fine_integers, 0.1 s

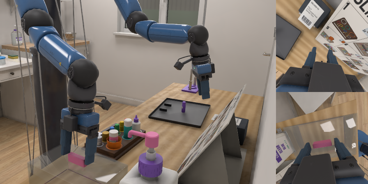R 622 -280 133, 4 -14 -99, -96 -27 0, 76. L 662 252 214, 13 17 -98, 76 -65 -1, 37. Base. Camera 1193 -606 517, -69 66 -30, 68 73 4
62178,-27962,13273,24325,-18361,1768,7600,66243,25192,21418,-27519,-12692,-2894,3691,0,0,0

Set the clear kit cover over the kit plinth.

62112,-28006,12431,24348,-18367,1807,7600,66198,25187,21446,-27521,-12695,-2894,3691,10,12,1
